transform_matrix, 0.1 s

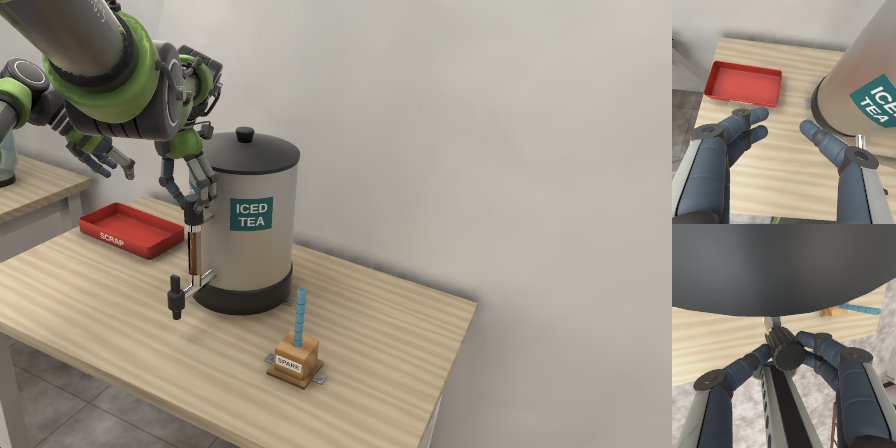R 480 301 273, 11 -23 -97, 38 -89 25, 24, tips 0 -20 144, 12 21 146, -12 22 146. L 423 508 269, 54 27 -80, 44 -90 0, 34, tips 0 26 145, 12 -25 147, -12 -25 147. Base. Camera 60 -545 724, 60 65 -46, 76 -64 10
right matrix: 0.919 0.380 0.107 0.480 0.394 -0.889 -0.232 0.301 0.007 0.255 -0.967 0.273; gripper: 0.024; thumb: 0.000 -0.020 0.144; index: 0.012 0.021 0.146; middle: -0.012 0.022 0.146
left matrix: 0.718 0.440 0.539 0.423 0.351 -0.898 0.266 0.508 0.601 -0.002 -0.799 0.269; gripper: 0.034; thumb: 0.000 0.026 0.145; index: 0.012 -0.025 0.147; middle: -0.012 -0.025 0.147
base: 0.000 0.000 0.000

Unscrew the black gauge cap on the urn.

right matrix: 0.519 0.823 0.231 0.479 0.855 -0.498 -0.145 0.299 -0.004 0.273 -0.962 0.274; gripper: 0.010; thumb: 0.000 0.005 0.133; index: 0.012 -0.001 0.138; middle: -0.012 0.000 0.138
left matrix: 0.718 0.440 0.540 0.423 0.351 -0.898 0.266 0.508 0.602 -0.002 -0.799 0.269; thumb: 0.000 0.027 0.145
